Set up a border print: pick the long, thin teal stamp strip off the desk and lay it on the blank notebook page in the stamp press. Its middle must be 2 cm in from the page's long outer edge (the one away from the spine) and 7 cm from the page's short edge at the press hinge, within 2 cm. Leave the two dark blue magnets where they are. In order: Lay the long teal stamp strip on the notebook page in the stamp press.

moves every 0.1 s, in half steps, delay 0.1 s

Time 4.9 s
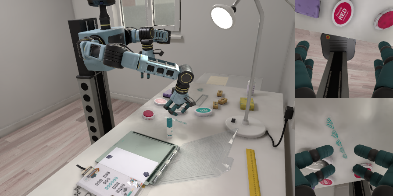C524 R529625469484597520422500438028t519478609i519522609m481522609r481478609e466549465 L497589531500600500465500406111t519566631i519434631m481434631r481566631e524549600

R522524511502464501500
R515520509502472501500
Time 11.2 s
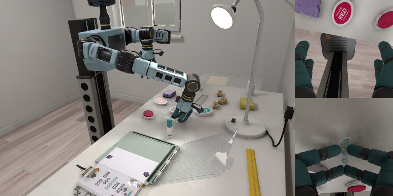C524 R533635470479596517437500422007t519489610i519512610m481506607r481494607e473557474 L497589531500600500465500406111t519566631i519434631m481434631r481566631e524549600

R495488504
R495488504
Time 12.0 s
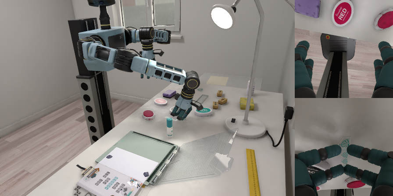C524 R532632471479596517437500422007t519489610i519512610m481507608r481493608e471554471 L497589531500600500465500406111t519566631i519434631m481434631r481566631e524549600

R495488504
R495488504
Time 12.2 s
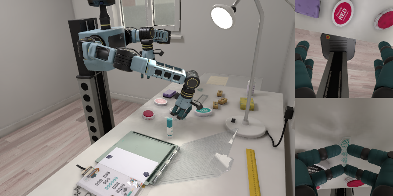C524 R532631471479596517437500422007t519489610i519512610m481507608r481493608e471554471 L497589531500600500465500406111t519566631i519434631m481434631r481566631e524549600

R495488504
R496486502
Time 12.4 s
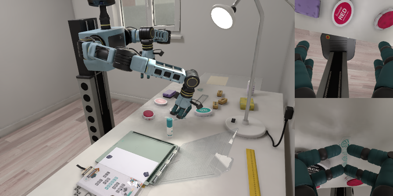C524 R532630471479596517437500422007t519489610i519512610m481507608r481493608e471553470 L497589531500600500465500406111t519566631i519434631m481434631r481566631e524549600

R495486504
R495486504
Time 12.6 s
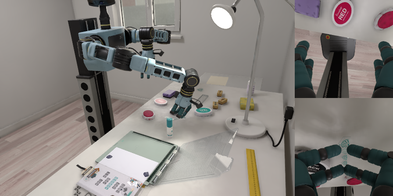C524 R532629471479596517437500422007t519489610i519512610m481507608r481493608e470553470 L497589531500600500465500406111t519566631i519434631m481434631r481566631e524549600

R497484505
R497482505
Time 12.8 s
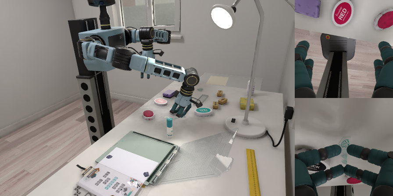C524 R532628471479596517437500422007t519489610i519512610m481507608r481493608e470552469 L497589531500600500465500406111t519566631i519434631m481434631r481566631e524549600

R495480504
R494480506
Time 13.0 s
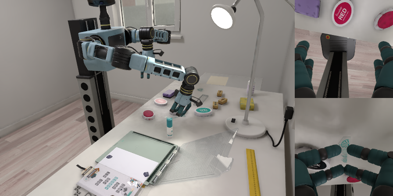C524 R531627471479596517437500422007t519489610i519512610m481507608r481493608e470551469 L497589531500600500465500406111t519566631i519434631m481434631r481566631e524549600

R495476504
R495472504
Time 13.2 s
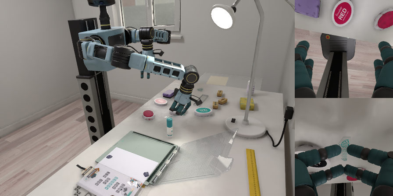C524 R531625472479596517437500422007t519489610i519512610m481507608r481493608e469550468 L497589531500600500465500406111t519566631i519434631m481434631r481566631e524549600

R497466505
R497460505
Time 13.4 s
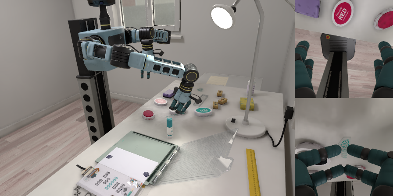C524 R531623472479596517437500422007t519489610i519512610m481507608r481493608e468549467 L497589531500600500465500406111t519566631i519434631m481434631r481566631e524549600

R498456503
R499452502
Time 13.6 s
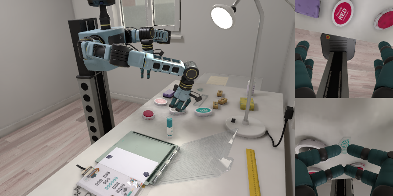C524 R531620472479596517437500422007t519489610i519512610m481507608r481493608e468547467 L497589531500600500465500406111t519566631i519434631m481434631r481566631e524549600

R501452498
R503454499
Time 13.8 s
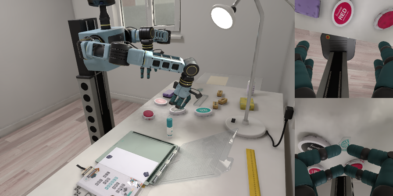C524 R531616472479596517437500422007t519489610i519512610m481507608r481493608e467545466 L497589531500600500465500406111t519566631i519434631m481434631r481566631e524549600

R503466499
hold
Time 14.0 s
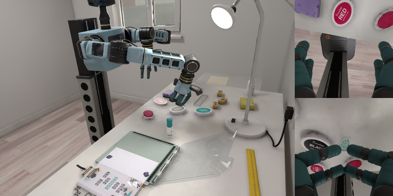C524 R531612471479596517437500422007t519489610i519512610m481507608r481493608e468544466 L497589531500600500465500406111t519566631i519434631m481434631r481566631e524549600

hold
hold
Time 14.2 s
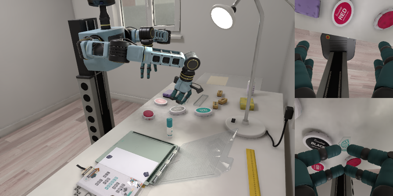C524 R532611471479596517437500422007t519489610i519512610m481507608r481493608e468544467 L497589531500600500465500406111t519566631i519434631m481434631r481566631e524549600

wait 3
R495498504
hold
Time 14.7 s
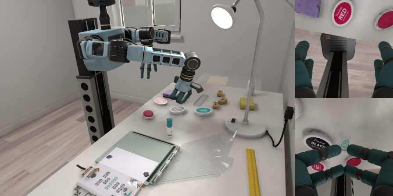C524 R532611471479596517437500422007t519489610i519512610m481507608r481493608e468544467 L497589531500600500465500406111t519566631i519434631m481434631r481566631e524549600

hold
R498498503
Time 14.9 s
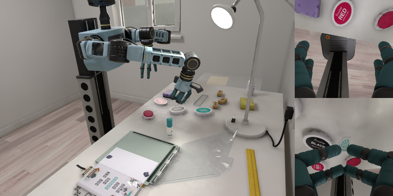C524 R531611471479596517437500422007t519489610i519512610m481507608r481493608e467544466 L497589531500600500465500406111t519566631i519434631m481434631r481566631e524549600

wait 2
R496490500500508500500
R492482493500516500500i500496497
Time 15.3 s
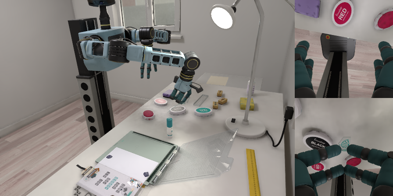C524 R531611472479596517437500422007t519489610i519512610m481507608r481493608e467543466 L497589531500600500465500406111t519566631i519434631m481434631r481566631e524549600

R489472487500526500500
R487464483500532500500t500502499
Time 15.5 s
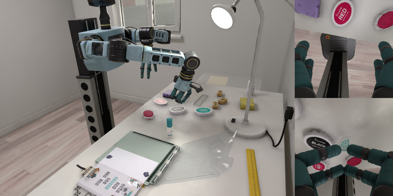C524 R531609471480596518433500426007t519489610i519512610m481507608r481493608e466542465 L497589531500600500465500406111t519566631i519434631m481434631r481566631e524549600

R484458479500538500500
R484452476500544500500
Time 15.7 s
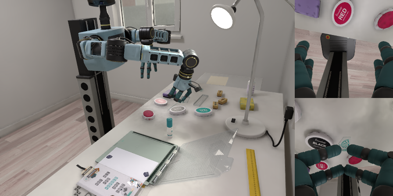C524 R530606469482596520426500433007t519489610i519512610m481507608r481493608e463541463 L497589531500600500465500406111t519566631i519434631m481434631r481566631e524549600

R482450475500546500500
R480450474500548500500
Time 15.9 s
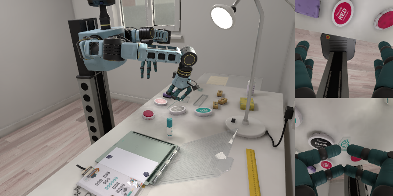C524 R529602467485596523418500443007t519489610i519512610m481507608r481493608e460539461 L497589531500600500465500406111t519566631i519434631m481434631r481566631e524549600

R480452472500548500500
R480452472500548500500e469476482
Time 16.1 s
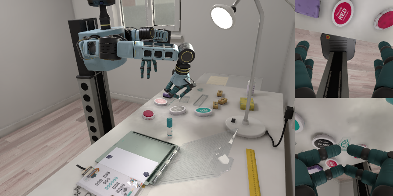C524 R527598464488596524411500455007t519489610i519512610m481507608r481493608e457538458 L497589531500600500465500406111t519566631i519434631m481434631r481566631e524549600

R480452472502546501500
R479454469502546501500
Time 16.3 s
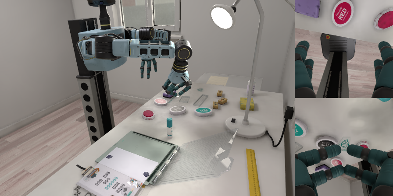C524 R526594462492596526405500468007t519489610i519512610m481507608r481493608e453535457 L497589531500600500465500406111t519566631i519434631m481434631r481566631e524550600

R477456468499548502500
R477458465499548502500
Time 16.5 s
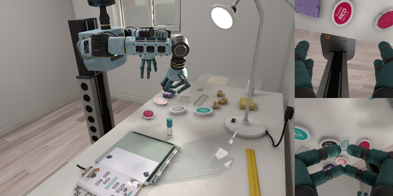C524 R524590459495596527402500481007t519489610i519512610m481507608r481493608e450534455 L497589531500600500465500406111t519566631i519434631m481434631r481566631e524550601

R476462462500548500500
R474464461500546500500
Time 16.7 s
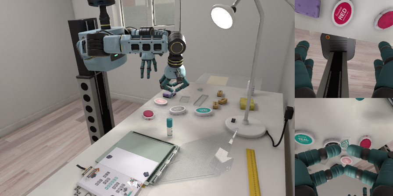C524 R523587456499596527400500496007t519489610i519512610m481507608r481493608e446533454 L497589531500600500465500406111t519566631i519434631m481434631r481566631e524550601

R473468459500548500500
R473472459500548500500
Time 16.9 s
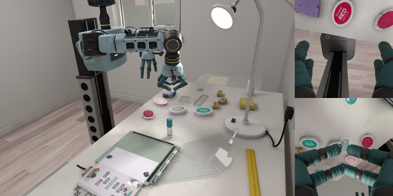C524 R521584452503596527400500510007t519489610i519512610m481507608r481493608e443532452 L497589531500600500465500406111t519566631i519434631m481434631r481566631e524550601

R472474458500548500500
R470478457500546500500t500503498
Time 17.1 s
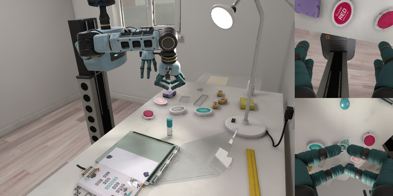C524 R519582448507596527403500524007t519489610i519512610m481507608r481493608e439532451 L497589531500600500465500406111t519566631i519434631m481434631r481566631e524550601

R471482455500546500500
R471486455499546502500
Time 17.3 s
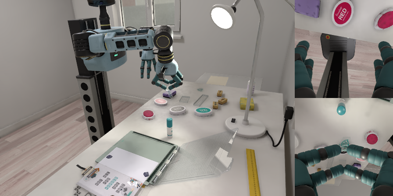C524 R516580444511596526407500537007t519489610i519512610m481507608r481493608e436532450 L497589531500600500465500406111t519566631i519434631m481434631r481566631e524550601

R470490452499548502500
R470492452500548500500
